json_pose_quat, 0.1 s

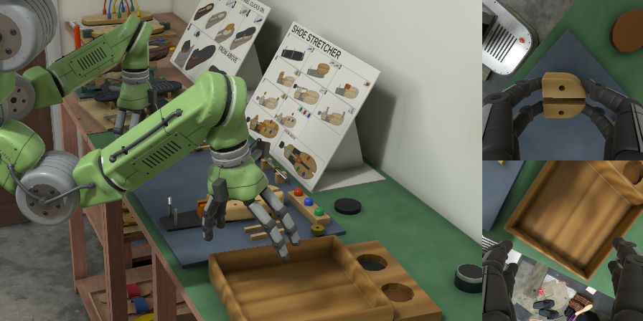R 403 -349 144, 23 -1 -97, 50 -86 13, 126, tips 18 -74 147, 18 74 147, -18 74 147, -18 -74 147. L 412 265 59, 0 0 -100, 76 65 0, 45, tips 19 30 146, 18 -31 146, -18 -31 146, -18 31 146. Base. Camera -99 -1367 816, 39 82 -43, 91 -42 2
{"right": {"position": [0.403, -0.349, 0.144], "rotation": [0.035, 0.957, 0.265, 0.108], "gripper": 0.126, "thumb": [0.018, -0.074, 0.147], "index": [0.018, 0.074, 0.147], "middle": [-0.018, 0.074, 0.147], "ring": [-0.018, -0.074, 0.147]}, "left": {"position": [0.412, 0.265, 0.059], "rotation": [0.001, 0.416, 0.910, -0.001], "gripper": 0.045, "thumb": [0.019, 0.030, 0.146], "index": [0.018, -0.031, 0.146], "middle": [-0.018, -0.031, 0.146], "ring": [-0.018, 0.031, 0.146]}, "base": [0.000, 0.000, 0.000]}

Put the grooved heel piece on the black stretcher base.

{"left": {"position": [0.409, 0.233, 0.070], "rotation": [0.000, 0.302, 0.953, -0.001], "gripper": 0.030, "thumb": [0.018, 0.013, 0.142], "index": [0.018, -0.004, 0.138], "middle": [-0.018, -0.005, 0.138], "ring": [-0.018, 0.004, 0.138]}}
